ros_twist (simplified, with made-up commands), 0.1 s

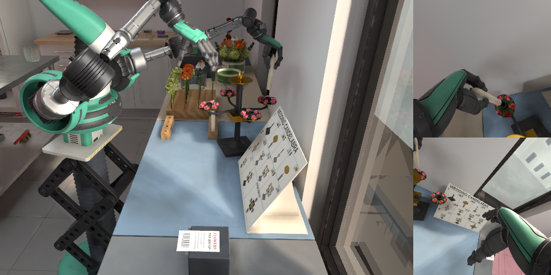R 451 -40 469, -1 0 -100, 100 0 -1, 96, tips 15 -12 123, 21 106 124, 4 106 125, -13 107 122, -28 104 102. L 671 359 374, 2 -1 -100, -88 -47 -1, 12, tips 15 -33 124, 23 -61 125, 7 -60 125, -11 -43 56, -22 -42 50. Base. Camera 718 -1024 743, -20 86 -46, 97 23 1

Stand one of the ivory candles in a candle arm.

right_twist: {linear: {x: 0.000, y: 0.000, z: 0.000}, angular: {x: 0.00, y: 0.00, z: 0.00}}
right_gripper: {position: 0.096}
right_thumb: {thumb_x: 0.000, thumb_y: 0.000, thumb_z: 0.000}
right_index: {index_x: 0.000, index_y: 0.000, index_z: 0.000}
right_middle: {middle_x: 0.000, middle_y: 0.000, middle_z: 0.000}
right_ring: {ring_x: 0.000, ring_y: 0.000, ring_z: 0.000}
right_little: {little_x: 0.000, little_y: 0.000, little_z: 0.000}
left_twist: {linear: {x: -0.010, y: 0.004, z: -0.085}, angular: {x: 0.05, y: -0.18, z: 0.00}}
left_gripper: {position: 0.000}
left_thumb: {thumb_x: 0.000, thumb_y: 0.000, thumb_z: 0.000}
left_index: {index_x: 0.000, index_y: 0.000, index_z: 0.000}
left_middle: {middle_x: 0.000, middle_y: 0.000, middle_z: 0.000}
left_ring: {ring_x: 0.000, ring_y: 0.000, ring_z: 0.000}
left_little: {little_x: 0.000, little_y: 0.000, little_z: 0.000}
cmd_vel: {linear: {x: 0.000, y: 0.000}, angular: {z: 0.00}}
